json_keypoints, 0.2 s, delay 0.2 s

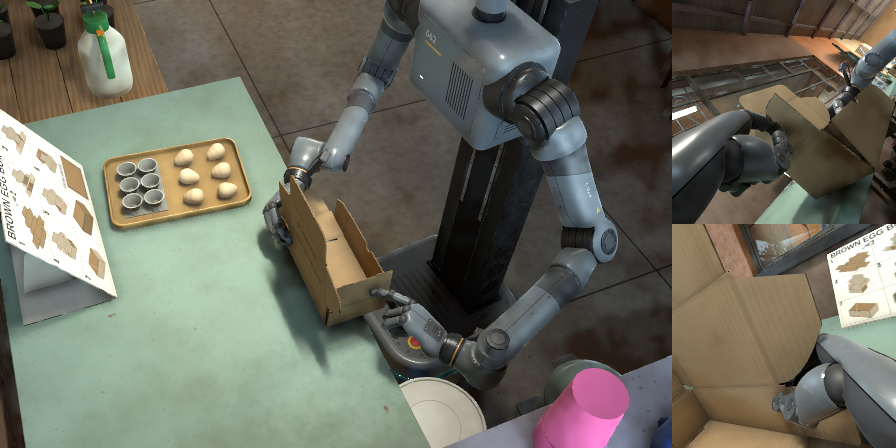R 505 25 843, 16 88 -45, 98 -7 20, 0, tips 17 41 123, 24 55 124, 6 52 124, -13 49 121. L 444 309 853, 49 -64 -59, -21 57 -80, 0, tips 36 -77 95, 29 -109 121, 6 -40 65, -13 -38 60. Base. Camera 962 914 2080, -35 -54 -76, -87 49 4
{"right": {"points": [486.7, -80.7, 897.4, 495.6, 25.5, 841.3, 515.2, 24.1, 845.2], "thumb": [17.1, 41.0, 122.7], "index": [24.2, 55.3, 124.4], "middle": [5.6, 51.7, 124.1], "ring": [-12.7, 48.7, 120.7]}, "left": {"points": [384.7, 385.7, 923.5, 441.5, 314.2, 845.0, 445.7, 302.9, 860.9], "thumb": [35.7, -77.0, 94.6], "index": [29.4, -109.1, 120.8], "middle": [5.6, -40.3, 65.0], "ring": [-13.0, -37.6, 59.6]}, "base": [0.0, 0.0, 0.000]}

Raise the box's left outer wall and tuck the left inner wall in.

{"right": {"points": [486.8, -79.7, 889.0, 494.7, 26.0, 831.8, 514.3, 24.6, 835.5], "thumb": [18.3, 74.0, 104.7], "index": [22.3, 30.8, 111.5], "middle": [5.6, 36.9, 115.3], "ring": [-12.6, 45.3, 118.9]}, "left": {"points": [410.5, 362.6, 924.9, 470.9, 282.0, 859.0, 470.2, 270.6, 875.3], "thumb": [35.4, -77.4, 94.1], "index": [29.7, -111.2, 120.3], "middle": [5.6, -40.2, 65.6], "ring": [-12.9, -37.7, 59.8]}}
